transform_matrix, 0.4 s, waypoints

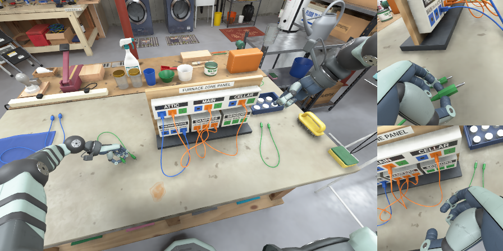R 462 -332 351, -19 80 -57, 59 -37 -72, 20, tips 14 17 91, 14 62 92, 5 37 62, -8 34 55. L 525 232 27, -41 -37 -83, -68 74 1, 3, tips 15 -28 90, 15 -48 92, 5 -38 53, -8 -36 47. Base. Head -8 49. Camera 133 -12 677, 65 -10 -75, -15 -99 0
right matrix: 0.784 0.589 -0.193 0.462 0.474 -0.369 0.800 -0.332 0.400 -0.719 -0.568 0.351; gripper: 0.020; thumb: 0.014 0.017 0.091; index: 0.014 0.062 0.092; middle: 0.005 0.037 0.062; ring: -0.008 0.034 0.055
left matrix: -0.609 -0.677 -0.413 0.525 -0.566 0.736 -0.372 0.232 0.556 0.007 -0.831 0.027; gripper: 0.003; thumb: 0.015 -0.028 0.090; index: 0.015 -0.048 0.092; middle: 0.005 -0.038 0.053; ring: -0.008 -0.036 0.047
base: 0.000 0.000 0.000
head: -0.147 0.849

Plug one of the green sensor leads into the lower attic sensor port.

right thumb: 0.014 0.017 0.090; index: 0.013 0.062 0.092; ring: -0.009 0.034 0.056
left matrix: -0.267 -0.869 -0.416 0.549 -0.570 0.491 -0.659 0.229 0.777 0.061 -0.626 0.187; gripper: 0.000; thumb: 0.015 -0.032 0.089; index: 0.016 -0.044 0.089
